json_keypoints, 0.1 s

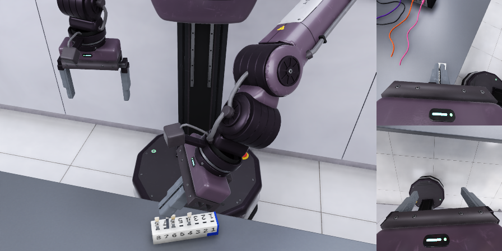R 388 -216 908, 0 0 -100, 0 -100 0, 110. L 658 -42 883, 13 -56 -82, -97 -22 0, 2. Camera 1034 7 1396, -75 -3 -66, -5 100 1
{"right": {"points": [388.8, -215.9, 1028.3, 388.4, -150.7, 908.4, 388.4, -280.7, 908.2]}, "left": {"points": [643.2, 24.8, 981.5, 647.4, -44.6, 883.1, 669.2, -39.6, 883.0]}}

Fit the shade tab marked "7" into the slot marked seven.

{"right": {"points": [388.3, -215.5, 1028.6, 388.1, -150.4, 908.6, 388.0, -280.4, 908.6]}, "left": {"points": [641.2, 21.8, 978.5, 646.8, -47.5, 880.2, 666.3, -43.1, 880.2]}}
